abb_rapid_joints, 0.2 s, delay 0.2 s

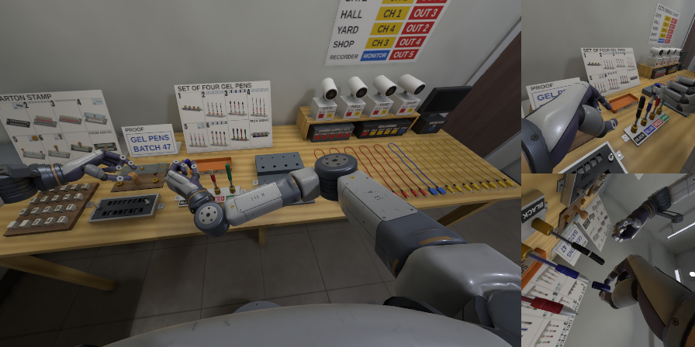R joints 69 4 -102 104 -30 -72 15, 533 170 188, 100 -8 0, 8 99 12, 5, tips 16 33 124, 15 61 125, 6 44 71, -10 41 63, -22 39 57. L joints 104 81 -124 92 -8 40 130, 534 353 173, 3 -73 -68, -92 24 -30, 10, tips 15 -29 124, 15 -64 125, 7 -44 74, -10 -40 66, -21 -39 60. Torso joints 647. Base. Head -7 49. Camera 128 -9 576, 66 -8 -75, -12 -99 0
T_ROB_R: MoveAbsJ [69.2,4.4,-102.3,104.1,-30.2,-72.0,14.7], vmax, fine, tool0;
T_ROB_R: g_MoveTo 4.6;
T_ROB_R: Set_thumb [15.6,32.8,124.5];
T_ROB_R: Set_index [15.4,60.8,125.4];
T_ROB_R: Set_middle [6.2,44.0,71.0];
T_ROB_R: Set_ring [-10.0,40.5,62.9];
T_ROB_R: Set_little [-21.6,39.1,57.4];
T_ROB_L: MoveAbsJ [104.3,81.4,-124.0,91.5,-7.9,39.7,129.7], vmax, fine, tool0;
T_ROB_L: g_MoveTo 10.0;
T_ROB_L: Set_thumb [15.2,-29.0,124.0];
T_ROB_L: Set_index [15.4,-64.3,124.9];
T_ROB_L: Set_middle [6.5,-43.7,74.1];
T_ROB_L: Set_ring [-9.9,-40.1,66.0];
T_ROB_L: Set_little [-21.0,-39.0,59.5];
Set_torso [646.8];
Set_base [0.0,0.0,0.0];
Set_head [-6.9,48.7];

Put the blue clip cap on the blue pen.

T_ROB_R: MoveAbsJ [67.3,4.9,-100.9,103.9,-33.3,-71.6,21.2], vmax, fine, tool0;
T_ROB_R: g_MoveTo 0.0;
T_ROB_R: Set_thumb [15.5,35.1,123.6];
T_ROB_R: Set_index [16.5,58.0,124.3];
T_ROB_R: Set_middle [6.1,43.9,70.7];
T_ROB_R: Set_ring [-10.0,40.6,62.6];
T_ROB_R: Set_little [-21.4,39.1,57.4];
T_ROB_L: MoveAbsJ [104.2,81.4,-124.0,91.5,-7.8,39.7,129.6], vmax, fine, tool0;
T_ROB_L: g_MoveTo 10.2;
T_ROB_L: Set_thumb [15.2,-28.5,124.0];
T_ROB_L: Set_index [15.3,-64.4,124.8];
T_ROB_L: Set_middle [6.4,-43.6,73.4];
T_ROB_L: Set_little [-20.7,-39.0,59.6];
Set_base [0.0,0.2,0.0];
